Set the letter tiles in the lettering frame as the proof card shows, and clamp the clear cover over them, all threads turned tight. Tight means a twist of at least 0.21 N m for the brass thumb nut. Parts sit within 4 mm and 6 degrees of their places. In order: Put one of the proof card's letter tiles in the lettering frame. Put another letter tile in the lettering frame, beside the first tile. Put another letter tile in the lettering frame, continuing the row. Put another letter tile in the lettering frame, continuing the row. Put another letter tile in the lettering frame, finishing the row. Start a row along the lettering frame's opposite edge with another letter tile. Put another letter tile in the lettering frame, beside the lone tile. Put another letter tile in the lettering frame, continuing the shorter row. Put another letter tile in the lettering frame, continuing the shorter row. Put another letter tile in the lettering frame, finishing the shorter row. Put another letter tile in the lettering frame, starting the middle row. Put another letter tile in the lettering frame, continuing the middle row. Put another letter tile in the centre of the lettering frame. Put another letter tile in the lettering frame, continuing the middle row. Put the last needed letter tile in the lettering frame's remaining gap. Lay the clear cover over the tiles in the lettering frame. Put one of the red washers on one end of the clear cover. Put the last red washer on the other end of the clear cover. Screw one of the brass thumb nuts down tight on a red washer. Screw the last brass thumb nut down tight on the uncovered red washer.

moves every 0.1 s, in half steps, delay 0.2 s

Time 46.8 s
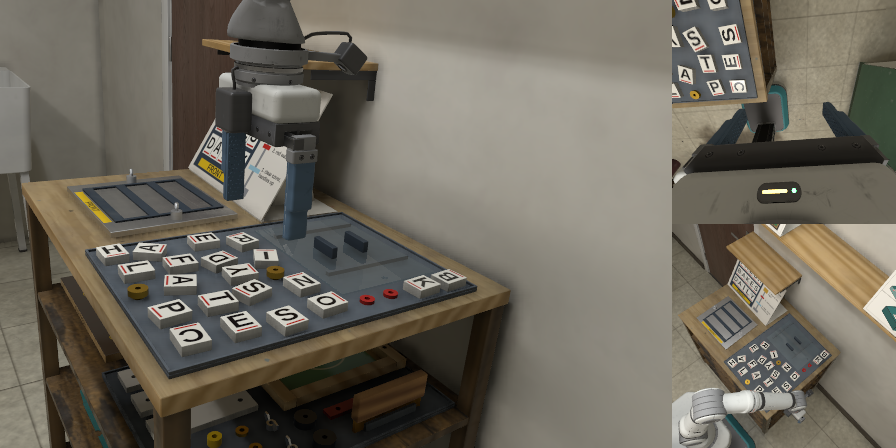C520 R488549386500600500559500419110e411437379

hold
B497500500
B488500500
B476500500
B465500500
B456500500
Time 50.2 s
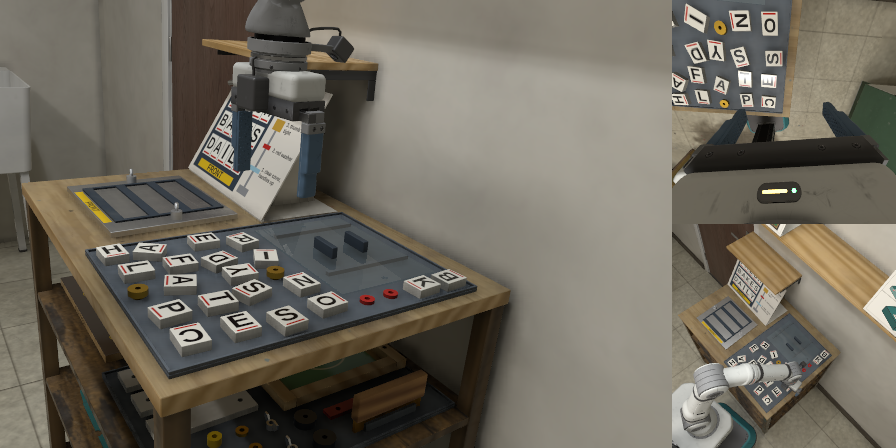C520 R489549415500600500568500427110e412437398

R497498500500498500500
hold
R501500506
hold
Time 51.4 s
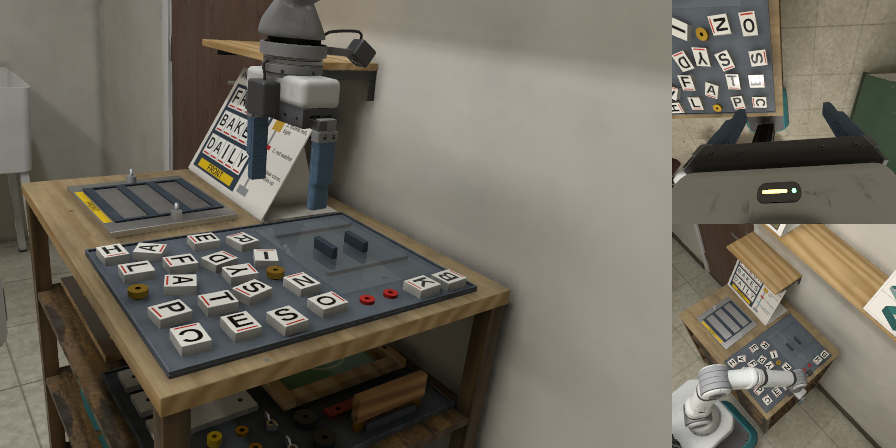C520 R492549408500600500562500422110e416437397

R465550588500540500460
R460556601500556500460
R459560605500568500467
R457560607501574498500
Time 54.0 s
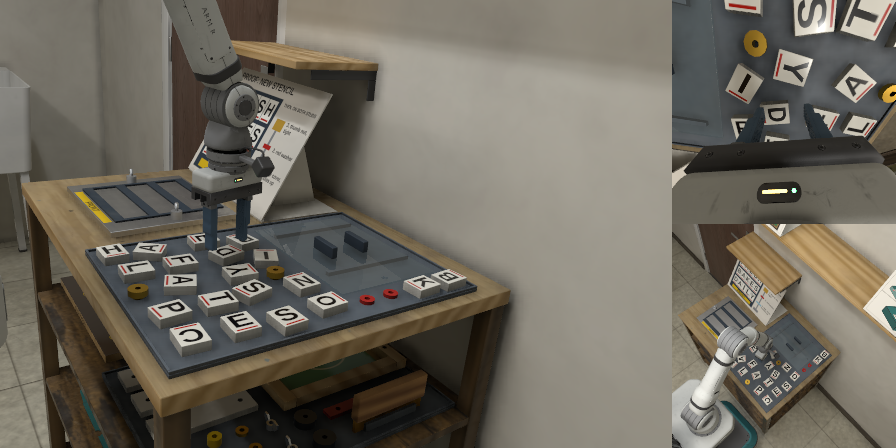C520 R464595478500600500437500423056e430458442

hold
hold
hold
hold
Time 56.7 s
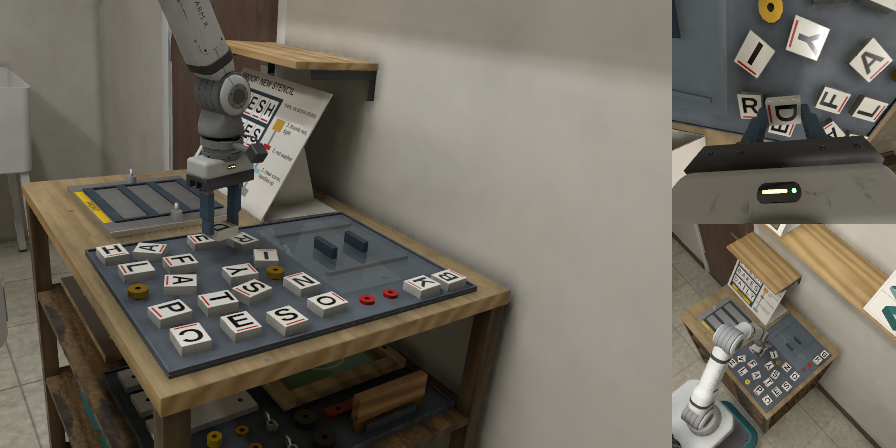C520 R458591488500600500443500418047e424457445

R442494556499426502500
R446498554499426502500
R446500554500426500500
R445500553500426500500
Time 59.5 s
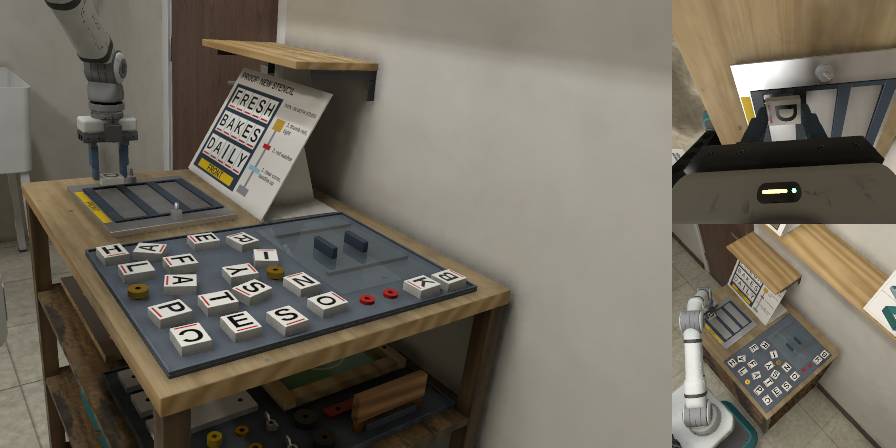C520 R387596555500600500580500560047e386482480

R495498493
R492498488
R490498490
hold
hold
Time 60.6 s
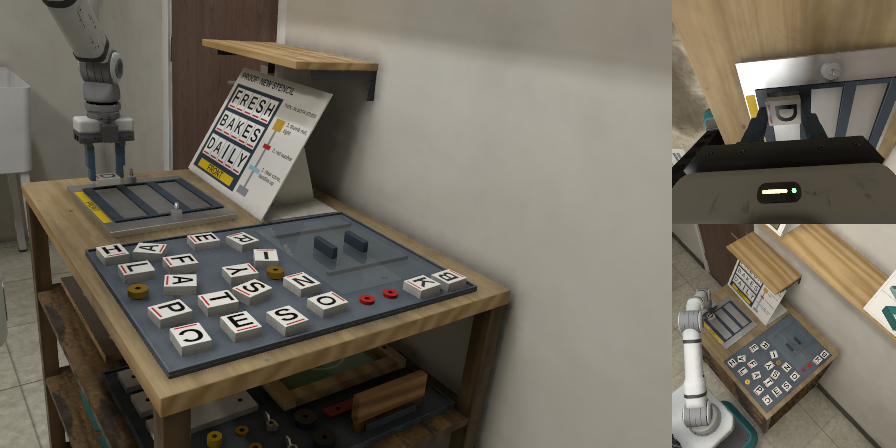C520 R386596553500600500580500560047e385481479

R500514500
R500510500
R499506502
R497504503
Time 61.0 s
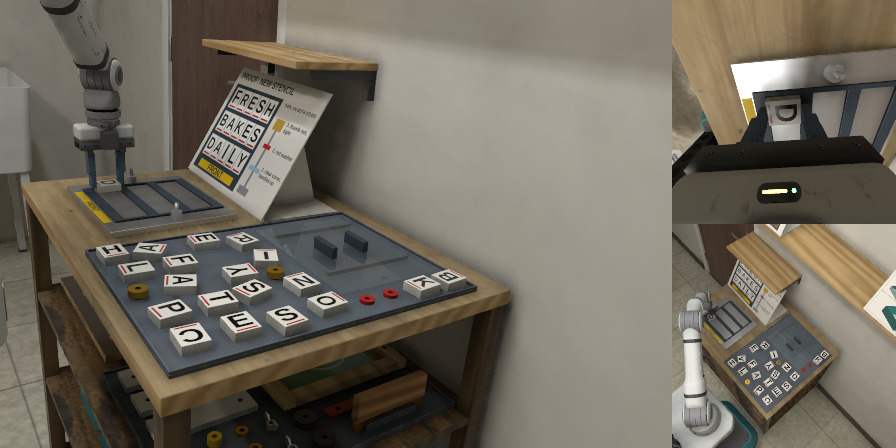C520 R386600553501600500579499561047e385483480

hold
R499500502500500500510
R499500502500500500509
hold
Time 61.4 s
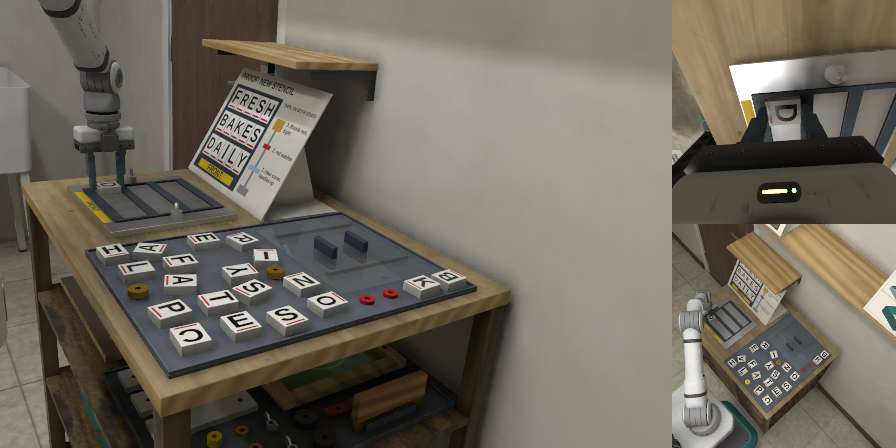C520 R386601554501600500580500561047e385484481

hold
hold
hold
R500500500
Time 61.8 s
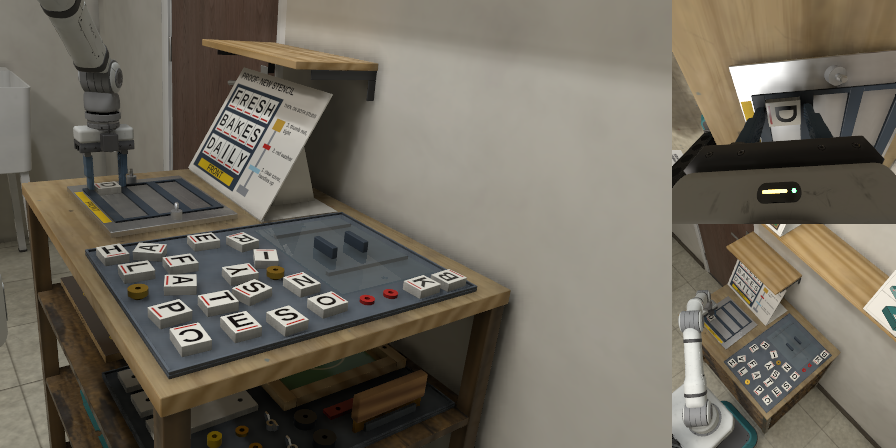C520 R386601554501600500580500560056e385484481

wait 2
R498478499
R503458493500500500497
R518440468502502501500
R538440440500508500497
R553454415500516500500
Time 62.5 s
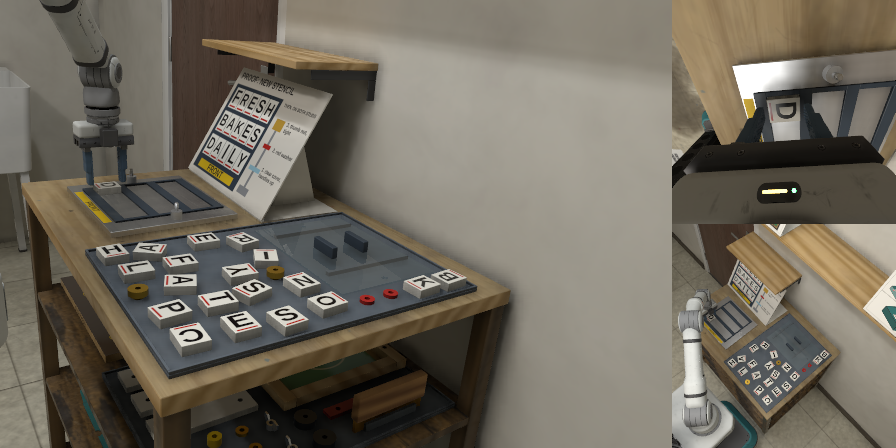C520 R386597553501600500580499561056e385481480

R562474401500524500500
R565490393500528500500
R567496392500530500500
R568500390499532502500
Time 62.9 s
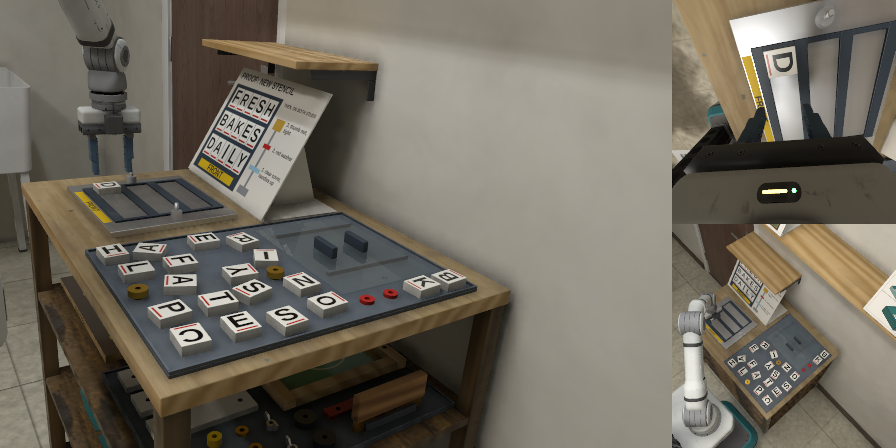C520 R396588538501600501585499552053e390467469

R568500390497532500500
R567500392498532499500
R567500392498530499500
R567504392500530500500
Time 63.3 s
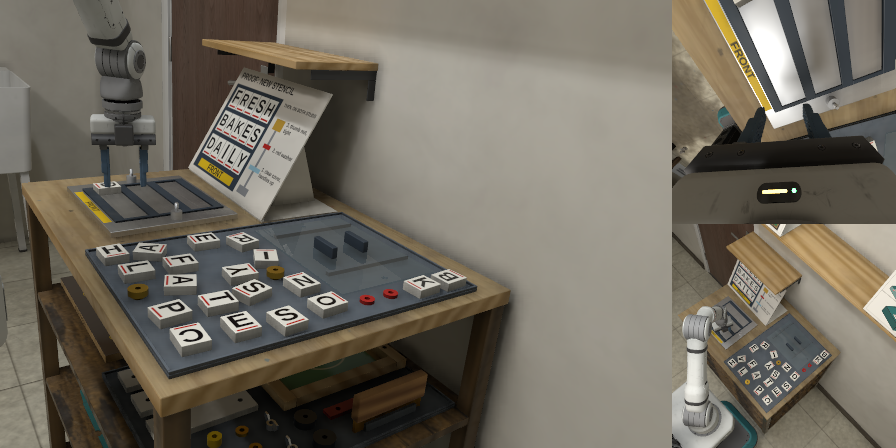C520 R410587516500600501595500532053e398457457

R567508395500528500500
R558518406498522499500
R547524422498514499500
R531528448
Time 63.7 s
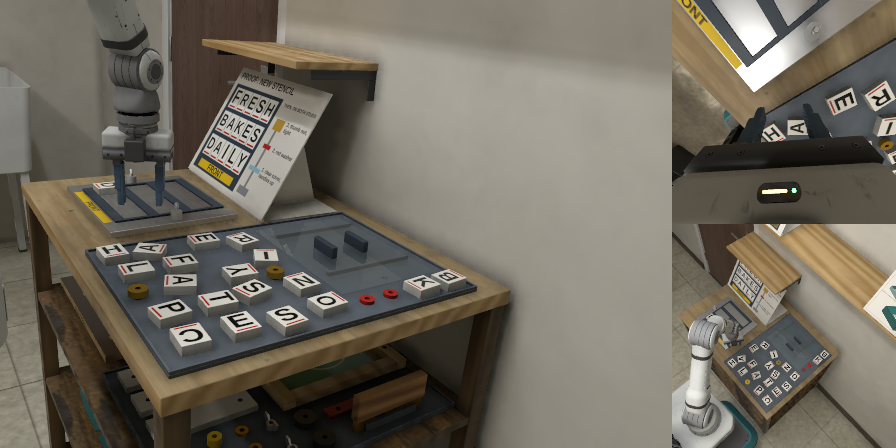C520 R424588494500600501599500511053e405451447

R518528471
R507522488
R504516495
R501508498
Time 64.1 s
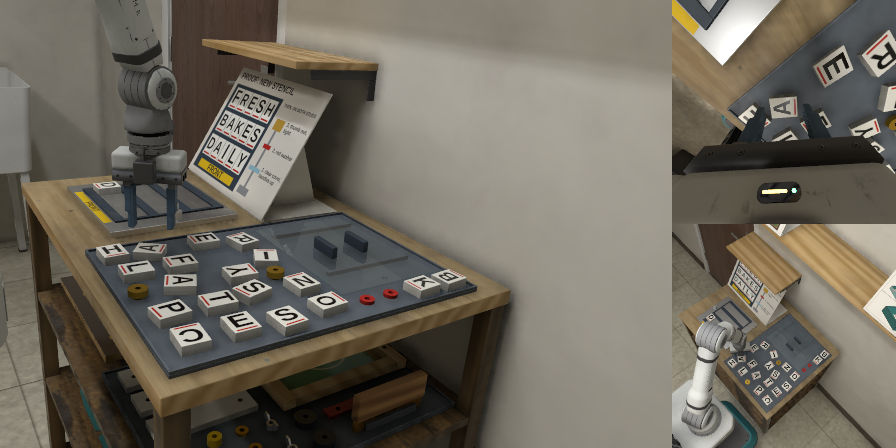C520 R431593482500600501600500505053e412451445

R500504500
hold
hold
hold
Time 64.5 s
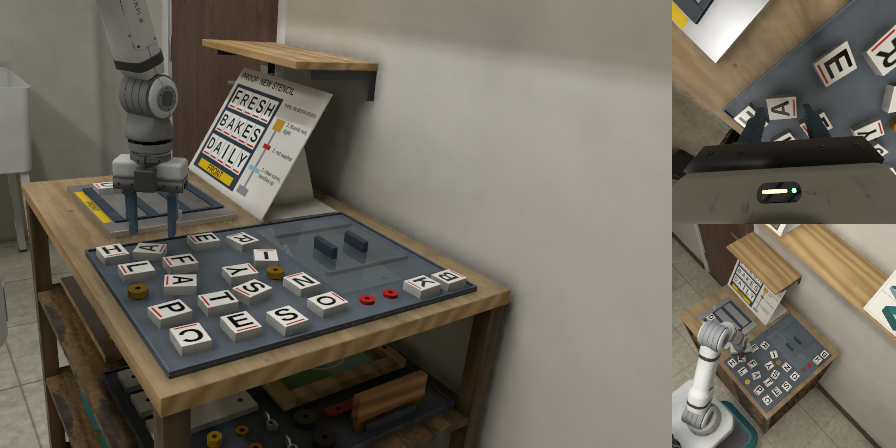C520 R432596482501600500600499505053e413453446

R497506497
R495514493
R495522493
R497524497
R498524499
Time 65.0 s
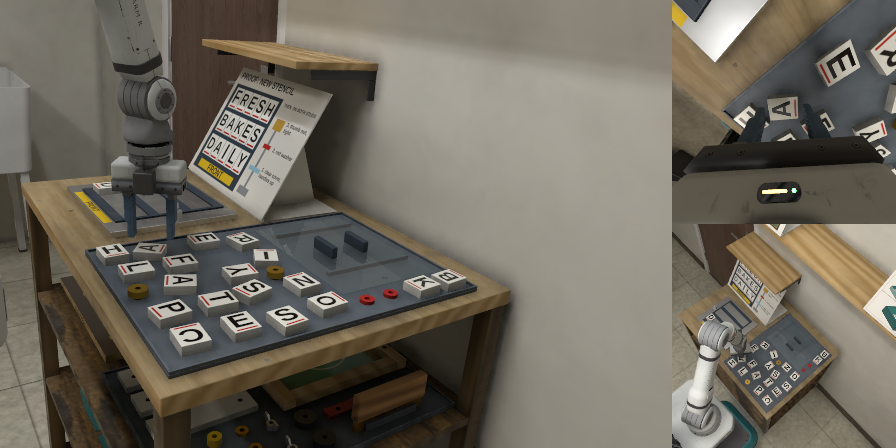C520 R431597481501600500600499505053e413453447

R500520500
R500514500
R500508500
hold
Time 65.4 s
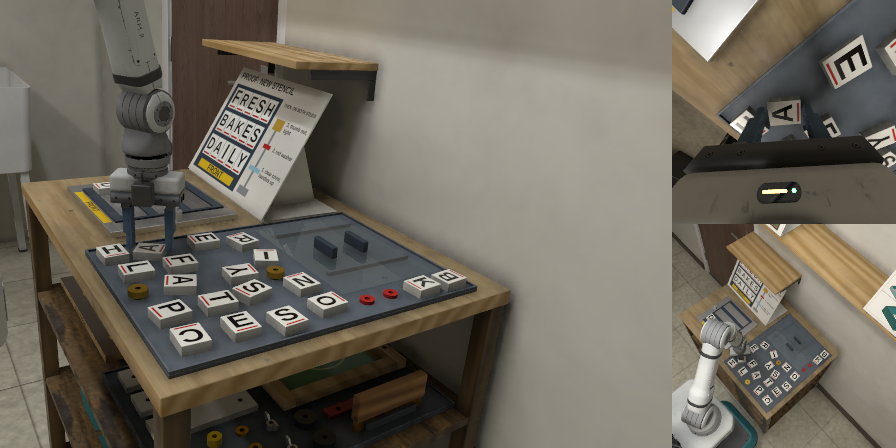C520 R431602481501600500600499505053e415456450

hold
R500498500499500502486
hold
R500500500
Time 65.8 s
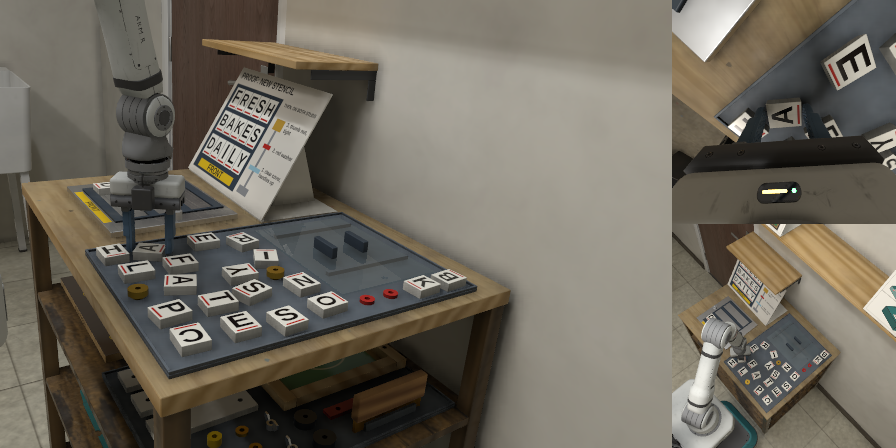C520 R431603481501600500600499505053e415457451

hold
hold
hold
R498478499
R496452505500504500500
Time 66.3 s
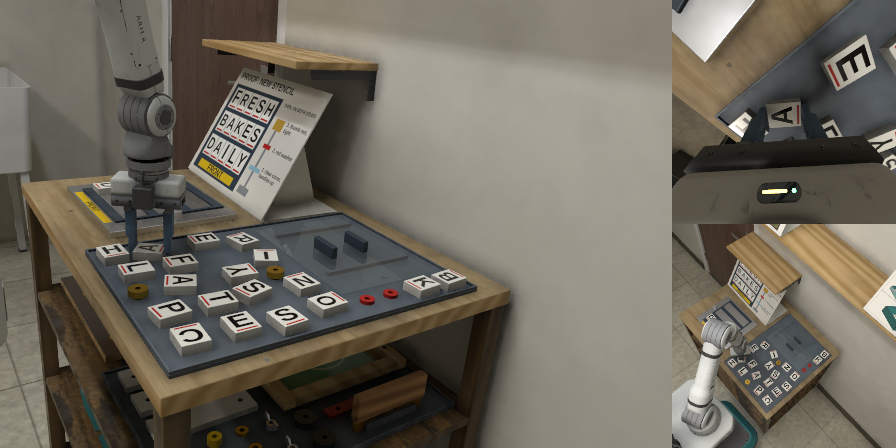C520 R431603481500600500600500505047e415457451

R482432529501518498500
R469432555500536500500
R462450567500556500500
R464472564502568501500
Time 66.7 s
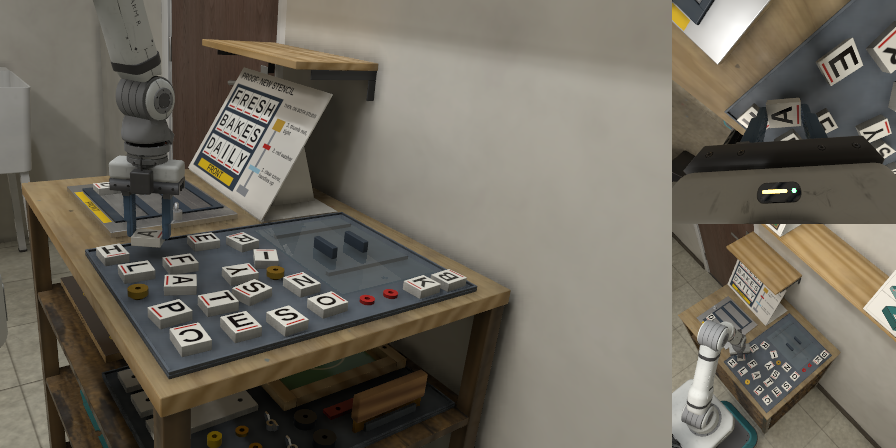C520 R429595483500600500600500500047e411452447

R466488558502574501500
R468494556502576501500
R468498556502576501500
R466498555502576501500
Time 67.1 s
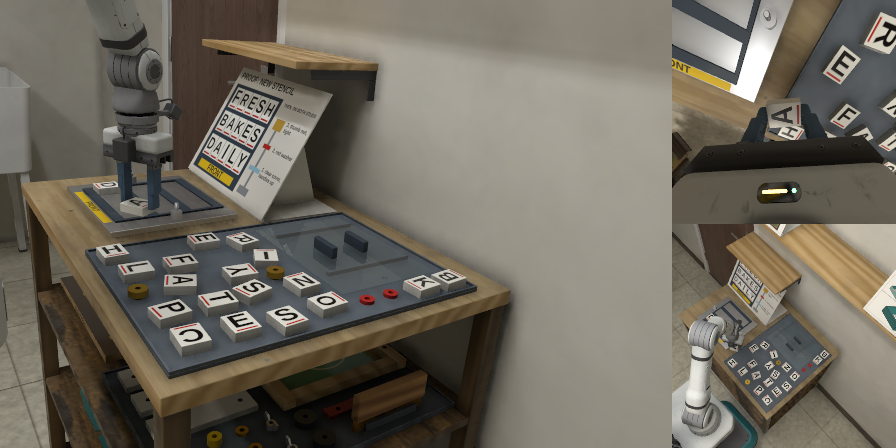C520 R422588495501600500590500456047e404451448

R466500555500576500500
R468500556500576500500
R468500556502576501500
R469498555502576501500
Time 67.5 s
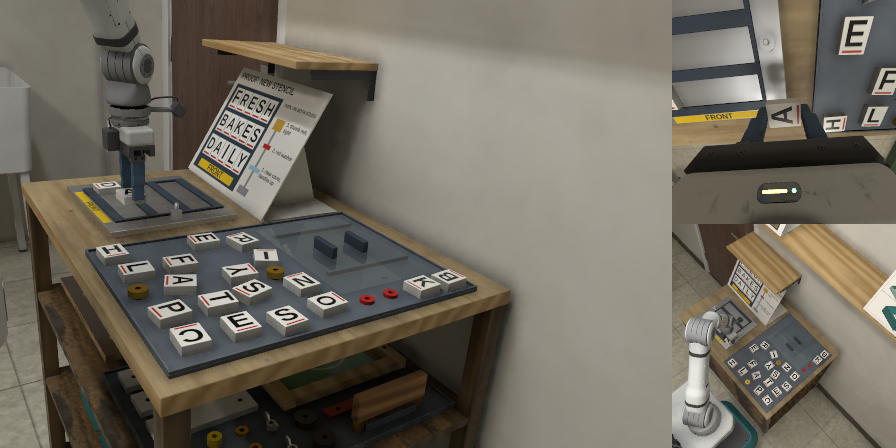C520 R415587507501600500554500416047e400454453

R469498555502576501500
R468500556502576501500
R468500556502576501500
R469500555500576500500
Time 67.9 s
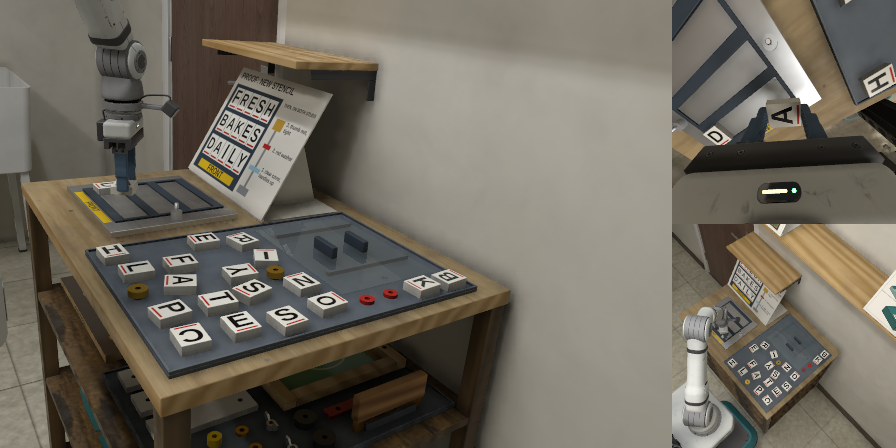C520 R408587518500600500503500400047e397458459

R468502556500576500500
R466506558500574500500
R461514564502566501500
R460522568503556500500
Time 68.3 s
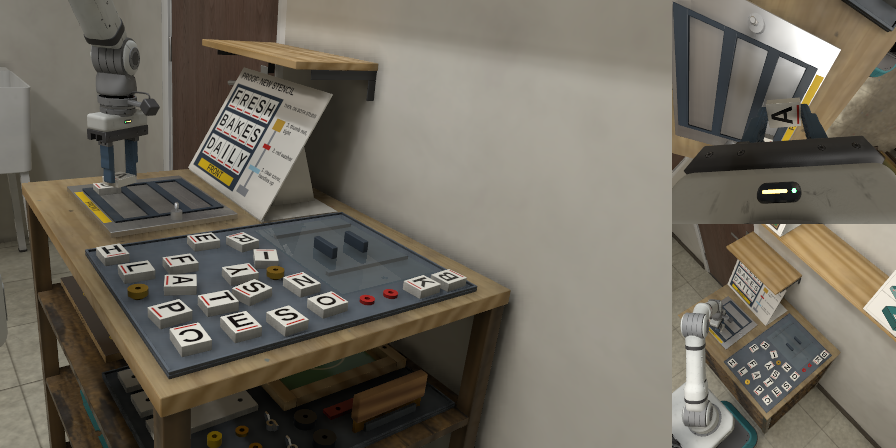C520 R401588530500600500451500413047e393463465

R467528553500534500500
R481530533500516500500
R492524514
R498518506
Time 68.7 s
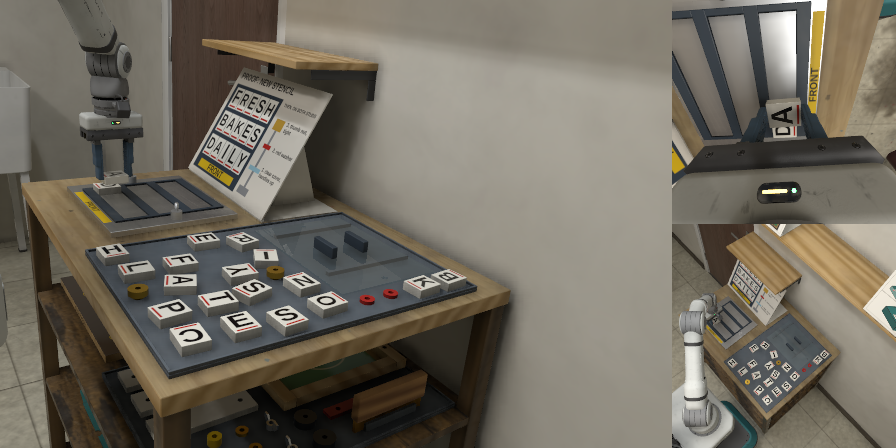C520 R394592542500600500421500438047e389471473

hold
hold
R500500500
hold
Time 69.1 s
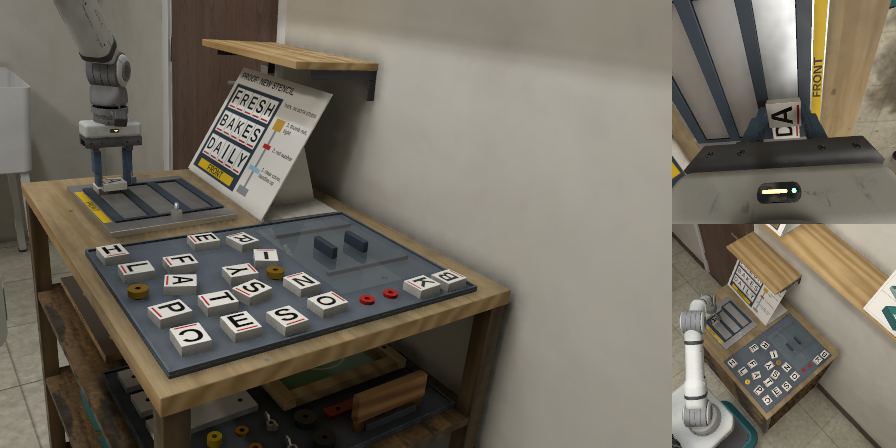C520 R392596544500600500420500440047e389475475

hold
hold
R500506500
R502514501
R503518500
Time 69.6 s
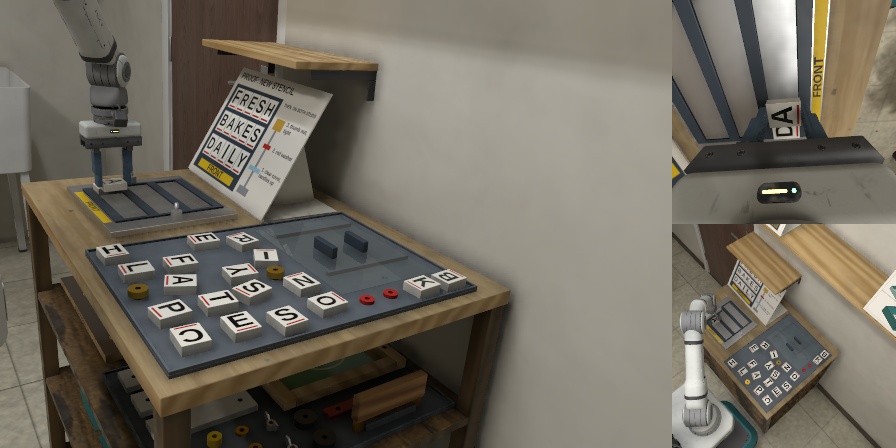C520 R393596544500600500420500440047e389475475

R501516498
R498514499
R499512502
R497508503
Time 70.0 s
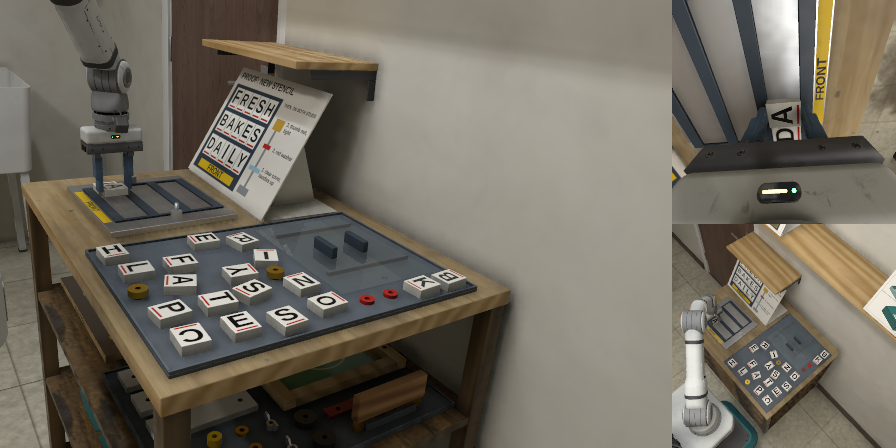C520 R393599544500600500420500440047e389477476

R497504503
hold
R500500500500500500510
R500500500500500500509
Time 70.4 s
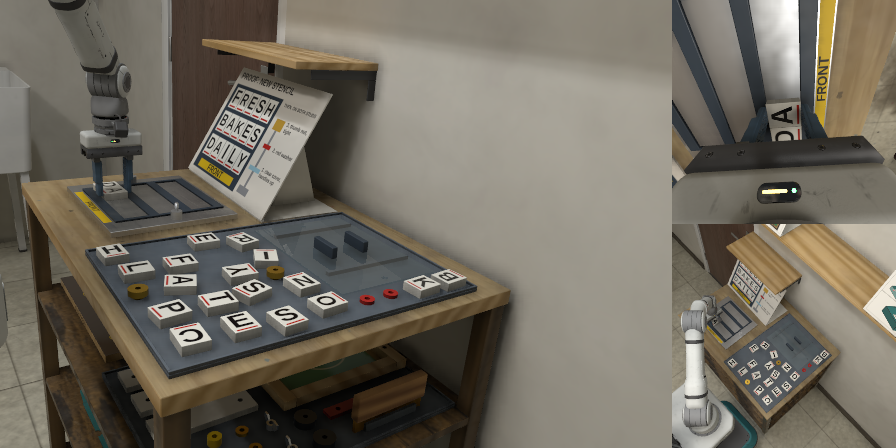C520 R392601545500600500420500440047e389478477

hold
hold
hold
hold
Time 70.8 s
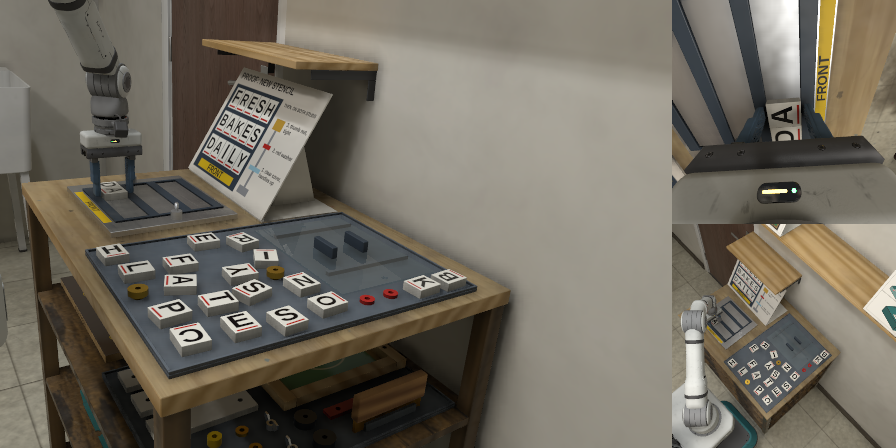C520 R392601545500600500420500440056e389478477

R500478500
R507454495
R533436475502496501500
R564438452500488500500
R590456433500476500500
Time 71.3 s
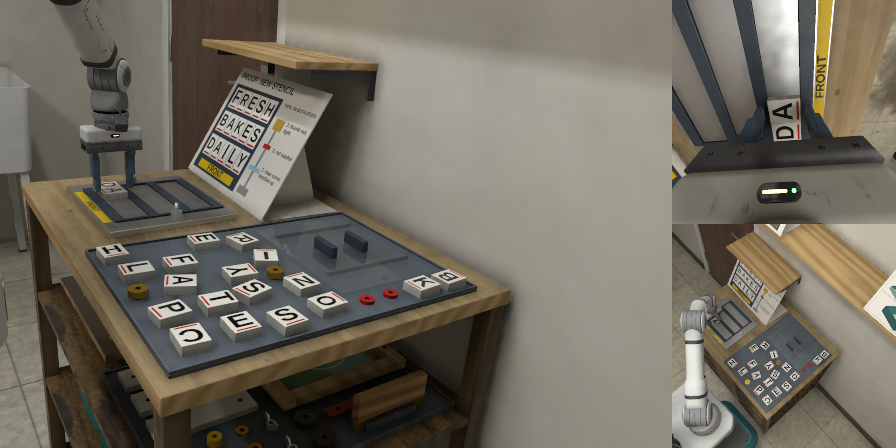C520 R393597545500600500420500440056e389476476

R601478425500466500500
R610492421500458500500
R611496420498454499500
R609498419498452499500
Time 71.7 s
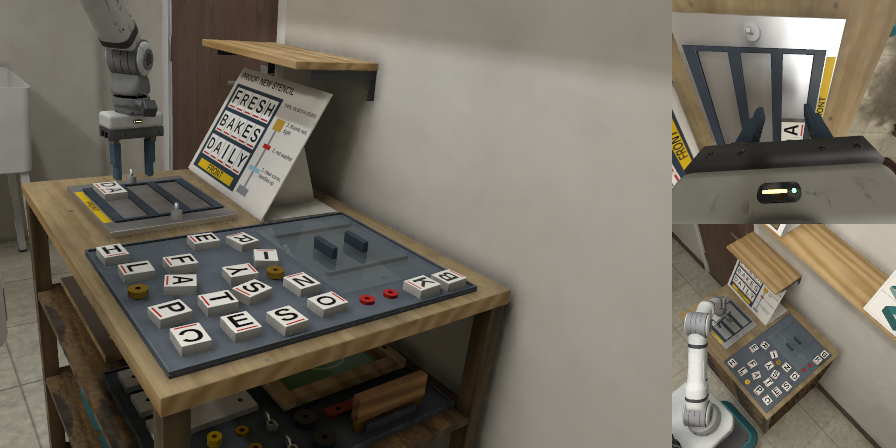C520 R409588533500600501430500428056e397465466

R608500420498450499500
R610500421498450499500
R610500421498450499500
R608500420498452499500
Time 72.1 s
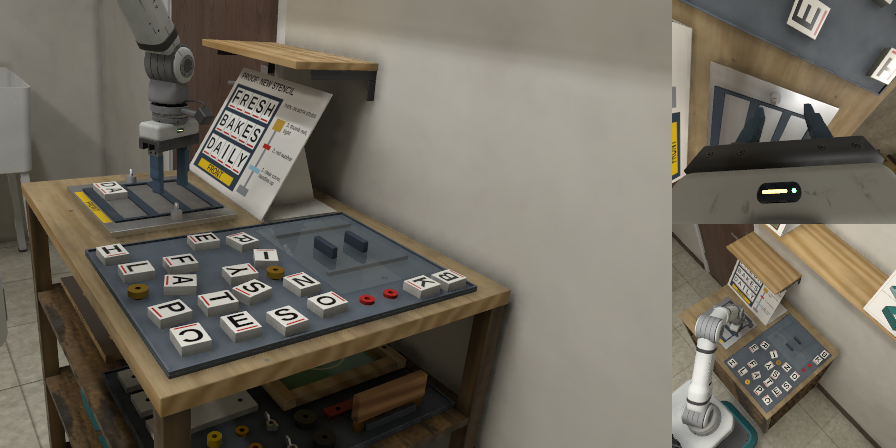C520 R432587517499600501458500409056e409460457

R609500419498452499500
R609502419498454499500
R607506422500456500500
R599514428500466500500
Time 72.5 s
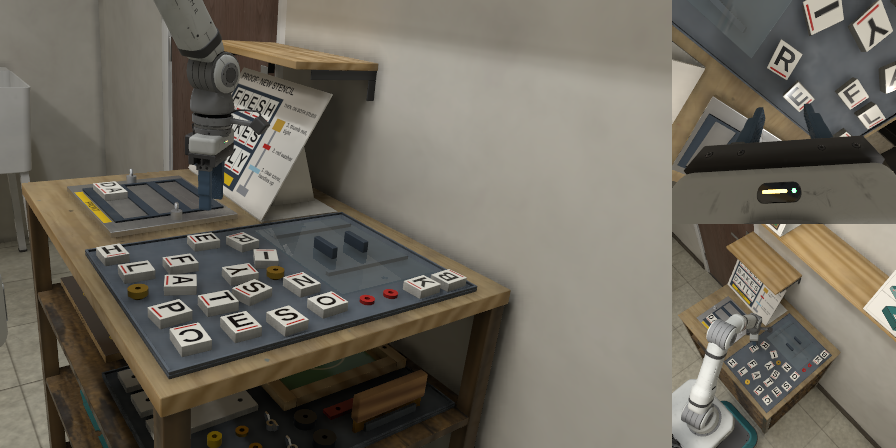C520 R455587501500600500492500400056e421459449

R586524438500478497500
R559528458500490497500
R533530475
R513524490
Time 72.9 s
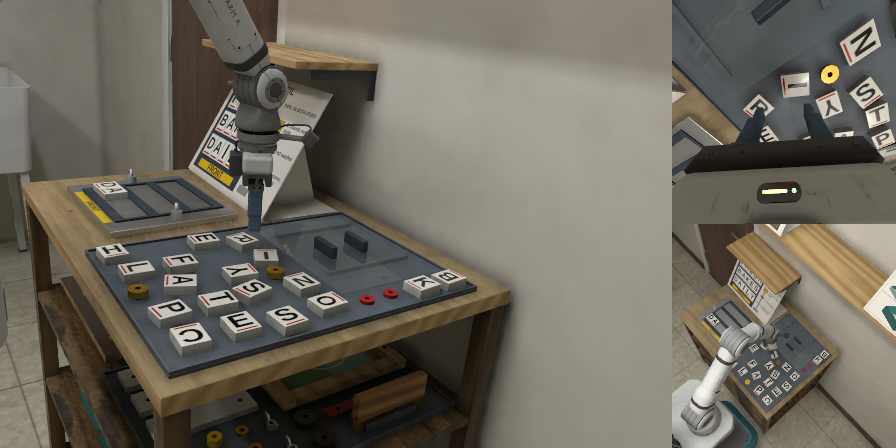C520 R476590486500600501516501401056e433461442

R505518497
R503508500
hold
hold
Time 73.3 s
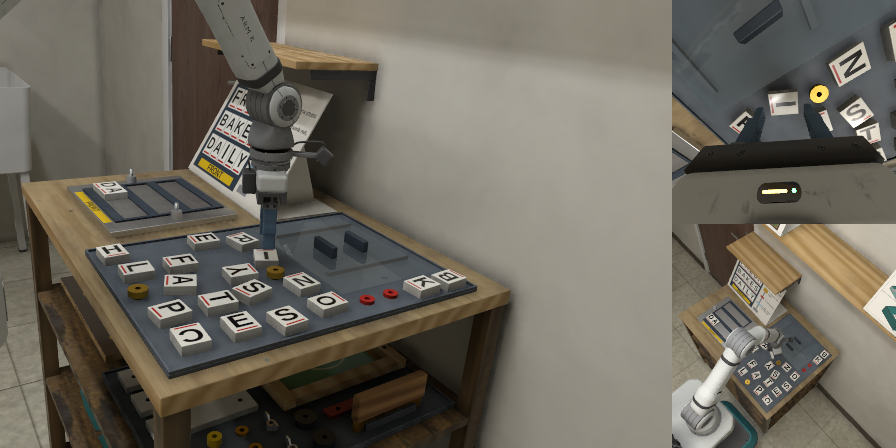C520 R480595483500600500518500402056e437464442

hold
hold
R497514500
R496528499
R497534500
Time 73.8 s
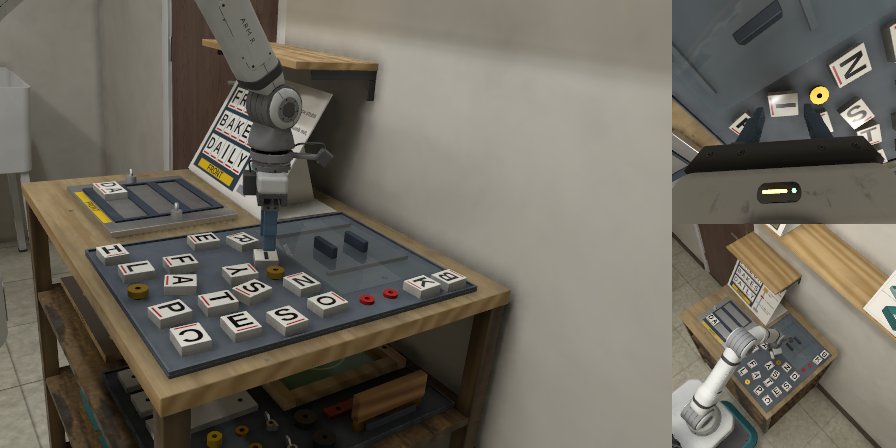C520 R480596483500600500518500402056e438464443

R500528500
R500518500
R498510499
hold
